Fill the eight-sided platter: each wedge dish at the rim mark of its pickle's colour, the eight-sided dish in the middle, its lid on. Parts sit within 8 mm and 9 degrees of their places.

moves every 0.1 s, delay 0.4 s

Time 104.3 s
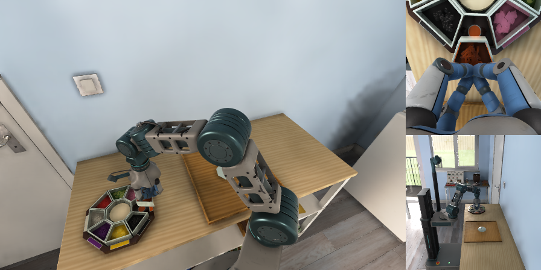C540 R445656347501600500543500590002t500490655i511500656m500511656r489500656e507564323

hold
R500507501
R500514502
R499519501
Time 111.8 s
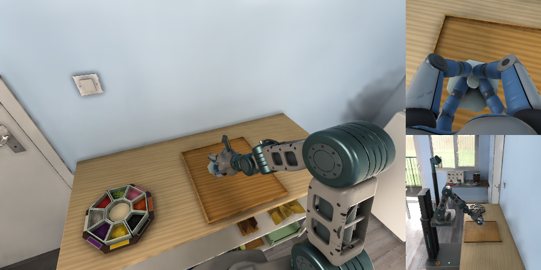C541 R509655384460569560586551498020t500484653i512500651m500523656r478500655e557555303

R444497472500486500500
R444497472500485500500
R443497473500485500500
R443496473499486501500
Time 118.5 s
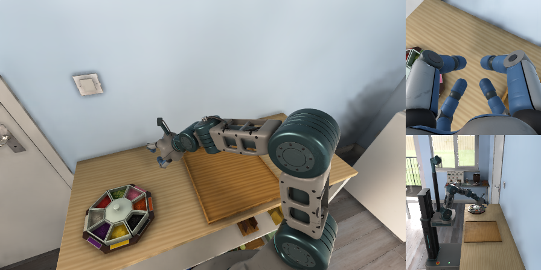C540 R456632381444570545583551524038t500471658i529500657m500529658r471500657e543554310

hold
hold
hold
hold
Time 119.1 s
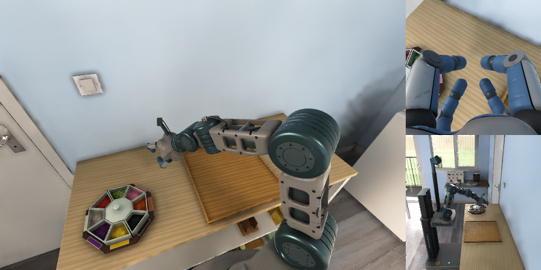C540 R456632381444570545583551524038t500471658i529500657m500529658r471500657e543554310

done
